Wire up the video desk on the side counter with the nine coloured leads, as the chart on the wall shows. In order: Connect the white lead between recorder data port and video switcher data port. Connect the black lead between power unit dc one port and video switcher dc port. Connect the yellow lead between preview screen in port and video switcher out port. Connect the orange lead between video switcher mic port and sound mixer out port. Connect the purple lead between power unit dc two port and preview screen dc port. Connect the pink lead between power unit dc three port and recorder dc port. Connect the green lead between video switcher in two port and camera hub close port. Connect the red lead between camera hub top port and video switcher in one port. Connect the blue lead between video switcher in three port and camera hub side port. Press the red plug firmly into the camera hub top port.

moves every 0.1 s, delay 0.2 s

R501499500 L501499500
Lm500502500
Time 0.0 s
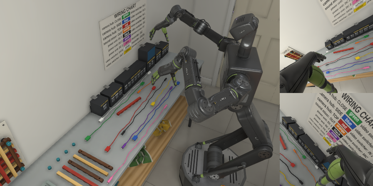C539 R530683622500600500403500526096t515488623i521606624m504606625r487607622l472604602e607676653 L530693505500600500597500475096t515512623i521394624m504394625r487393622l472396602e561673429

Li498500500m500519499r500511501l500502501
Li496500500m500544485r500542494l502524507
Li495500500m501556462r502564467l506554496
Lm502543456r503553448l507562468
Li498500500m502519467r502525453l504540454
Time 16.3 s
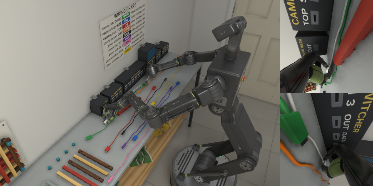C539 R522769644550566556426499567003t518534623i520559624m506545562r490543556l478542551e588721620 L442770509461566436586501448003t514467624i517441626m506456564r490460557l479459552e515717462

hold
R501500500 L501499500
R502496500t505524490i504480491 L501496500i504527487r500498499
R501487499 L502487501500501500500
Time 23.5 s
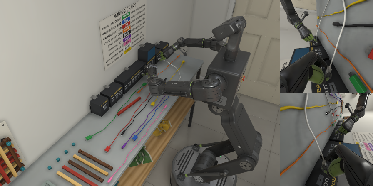C539 R540760686435566537452502412004t515534624i516561625m507545562r490544556l478542551e641708650 L504761629440568542441497420005t516468624i516441626m507455563r490457556l478458551e521710517

R496499501t502515495i503484495 L494499501t501478492i504521491
R496499501t501518494i503482494 L494499501500500500500t501476490i505524489
Rt501521492i503479492 L495500500t500474489i505527488
Rt501523491i503477490 Lt500473488i505528487
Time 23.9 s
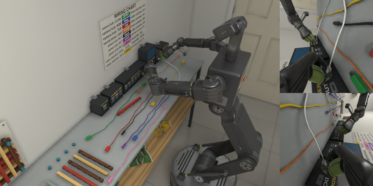C539 R539760686435566537453502412003t517534624i517561625m507545562r490544556l478542551e638708649 L504761630440568542440497420004t518467624i516441626m507455563r490457556l478458551e522709519

Rt501525489i505474488 Lt499473489
hold
hold
Ri504475489
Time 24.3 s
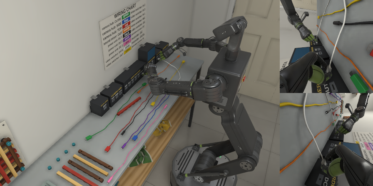C539 R539760686435566537453502412003t517535623i516561625m507545562r490544556l478542551e638708649 L504761630440568542440497420003t518466624i516441626m507455563r490457556l478458551e522709519

hold
hold
R497499501
R496499501 L495499499
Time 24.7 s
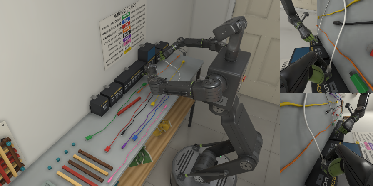C539 R539760687435566537452502412003t518535623i519561625m507545562r490544556l478542551e638708649 L504761630440568542440497420003t518466624i516441626m507455563r490457556l478458551e522709519

R496499501 L494499499
R495499502
R494499502 L493500500t498473489
R493498503
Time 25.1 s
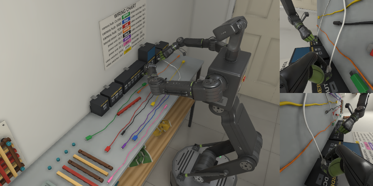C539 R539760687435566537452502412002t518535623i519561625m507545562r490544556l478542551e637708649 L503761630440568542440497420003t518466624i516441626m507455563r490457556l478458551e521709519

R493499504 L492500500
R492499504 L491500500
R490500505 L489501501
R490500505 L489501502
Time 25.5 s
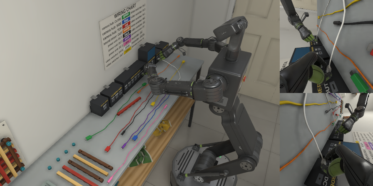C539 R538760687435567536453502412002t519536623i520561625m507545562r490544556l478542551e636708649 L503761630440568542440497420003t517466624i516441626m507455563r490457556l478458551e522709519

R490500505 L488501501
Lt497474489i506529486
R492500504 L491502501
hold
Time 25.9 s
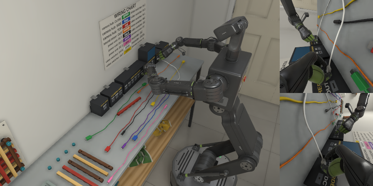C539 R537760688435567536453502412002t519536623i520561625m507545562r490544556l478542551e634709649 L502761630440569542440497420003t517466624i516441626m507455563r490457556l478458551e522709520

hold
R496500502 L494500500
R499499500 L497500499
R501499498 L500500498
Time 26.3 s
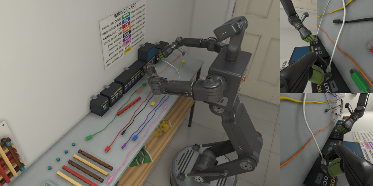C539 R537759688435567536453502412002t519536623i520561625m507545562r490544556l478542551e635709649 L502761630440568542440497420003t516466624i516441626m507455563r490457556l478458551e522709520

R502499496 L502499497
R502498496
hold
R501498497t501525489
